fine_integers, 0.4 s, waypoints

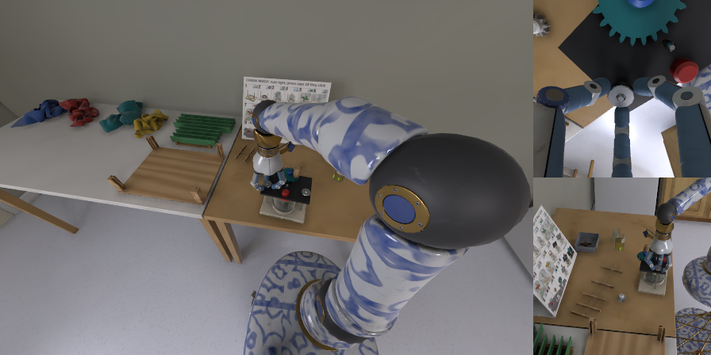R 381 197 146, 0 0 -100, -97 -24 0, 30, tips 0 -23 147, 20 11 146, -20 12 146. Base. Camera 16 160 624, 63 7 -77, 11 -99 0
38092,19731,14606,-24719,19336,19,2985,0,-2294,14671,1956,1110,14620,-2028,1155,14614,0,0,0

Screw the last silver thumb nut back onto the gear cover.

38074,19729,14603,-24713,19348,22,855,0,-1009,14134,309,220,13936,-424,262,13888,-16,12,-1
